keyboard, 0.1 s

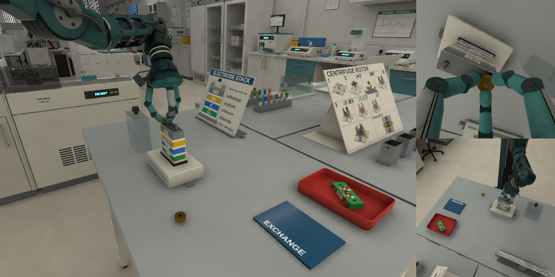R -119 227 658, 0 100 0, -48 0 88, 19, tips 0 -18 151, 15 9 151, -15 9 151. Base. Camera 385, 0 41 91, 100 0 0

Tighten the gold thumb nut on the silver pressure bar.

> q1 x13 thumb 0 -5 2 index 7 4 3 middle -7 4 3
